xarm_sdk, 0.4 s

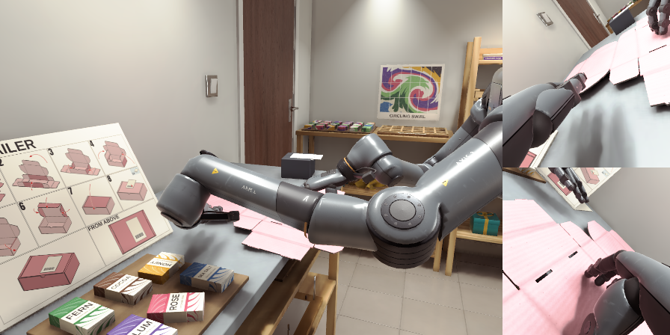R 498 28 877, 17 1 -99, 95 28 17, 96, tips 17 -13 122, 29 106 123, 6 107 125, -18 107 121. L 673 287 877, 16 -28 -95, -50 80 -33, 27, tips 58 -103 74, 33 -140 100, 6 -153 101, -22 -144 97. Base. Camera 209 938 1240, 45 -86 -24, -89 -46 -1
right.set_servo_cartesian([498.3, 27.5, 877.4, 170.4, 2.2, 106.0])
right.set_gripper_position(850)
right.move_thumb(17.0, -13.0, 121.9)
right.move_index(29.1, 106.2, 123.1)
right.move_middle(5.6, 107.0, 124.6)
right.move_ring(-18.0, 106.8, 121.1)
left.set_servo_cartesian([673.0, 287.5, 876.6, -161.0, -0.7, -148.4])
left.set_gripper_position(236)
left.move_thumb(57.6, -103.1, 74.0)
left.move_index(32.9, -139.7, 100.5)
left.move_middle(5.6, -152.9, 101.0)
left.move_ring(-21.9, -144.3, 97.2)
base.move(0.0, 0.0, 0.0)

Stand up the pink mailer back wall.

right.set_servo_cartesian([493.9, 27.4, 872.7, 156.2, 5.4, 105.5])
right.move_thumb(16.8, -12.7, 121.9)
right.move_index(28.9, 106.2, 123.1)
left.set_servo_cartesian([677.6, 278.2, 839.5, -160.9, -0.3, -148.8])
left.set_gripper_position(235)
left.move_thumb(58.4, -103.0, 74.3)
left.move_index(33.8, -142.4, 96.9)
left.move_middle(5.6, -153.0, 101.8)
left.move_ring(-22.1, -144.2, 97.3)
base.move(-0.2, 0.0, 0.0)
